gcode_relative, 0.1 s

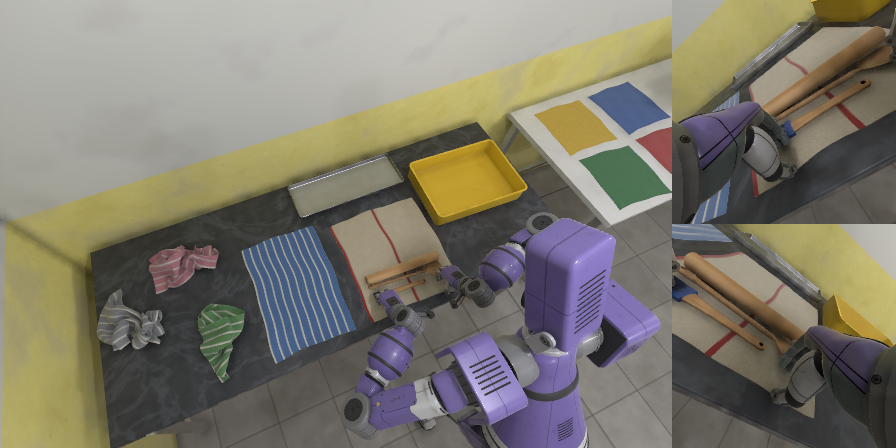R 373 -12 21, 3 0 -100, 100 -3 3, 34, tips 15 22 124, 21 71 125, 4 72 125, -12 72 122. L 375 208 20, 2 0 -100, -100 0 -2, 30, tips 15 -24 125, 21 -69 125, 4 -70 125, -12 -69 122. Base. Camera 98 532 1308, 45 -19 -87, -38 -92 0

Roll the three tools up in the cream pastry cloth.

T1 G91 G1 X0.0 Y0.0 Z0.0 A0.0 B0.0 C0.0 S29.4
T2 G91 G1 X0.0 Y0.0 Z0.0 A0.0 B0.0 C0.0 S30.1
